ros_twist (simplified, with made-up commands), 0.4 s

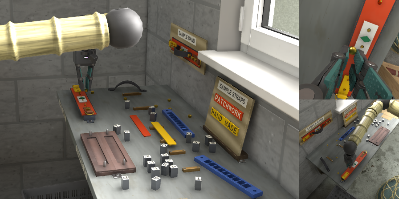R 614 148 68, 1 0 -100, -100 10 -1, 13. Camera 88 -1552 612, 41 86 -32, 91 -42 4

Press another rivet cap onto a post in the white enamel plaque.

twist: {linear: {x: -0.037, y: 0.011, z: -0.007}, angular: {x: -0.01, y: 0.00, z: -0.08}}
gripper: {position: 0.000}
